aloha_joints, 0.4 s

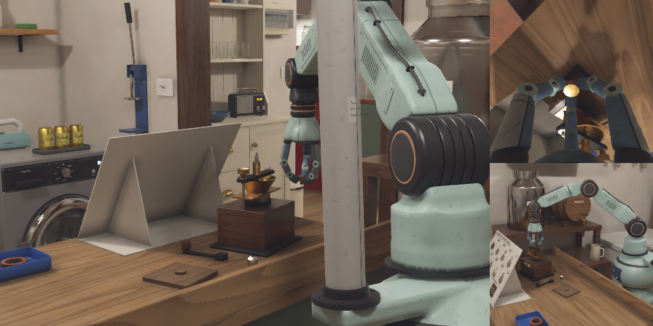R joints 13 43 69 1 63 -149, 602 -145 150, 1 -1 -100, -71 70 -1, 20, tips 0 -18 145, 16 9 146, -15 9 145. Torso joints 312. Base. Camera -766 710 457, 88 -45 -17, -46 -89 -1
[0.234, 0.748, 1.209, 0.016, 1.093, -2.601, 0.14, 0.000, -0.018, 0.145, 0.016, 0.009, 0.146, -0.015, 0.009, 0.145, 0.312, 0.000, 0.000, 0.000]

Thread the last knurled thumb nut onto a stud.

[0.175, 0.716, 1.050, 0.012, 1.290, -2.777, 0.03, 0.000, -0.011, 0.143, 0.007, 0.004, 0.141, -0.007, 0.004, 0.141, 0.312, 0.000, 0.000, 0.000]
